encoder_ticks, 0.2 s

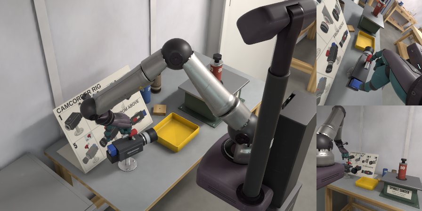R joints -21 45 19 83 143 -87 -20, 496 169 196, 8 -3 -100, -30 -96 0, 54, tips 15 -1 125, 15 94 125, 6 43 74, -10 40 66, -22 39 59. Torso joints 703. Camera -327 972 1298, 47 -60 -64, -78 -62 0
1814,2561,2263,2993,3678,1061,1817,54,15,-1,125,15,94,125,6,43,74,-10,40,66,-22,39,59,703

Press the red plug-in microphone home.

1808,2579,2261,2989,3670,1074,1831,54,15,0,124,15,95,125,6,44,73,-10,40,66,-22,39,59,702
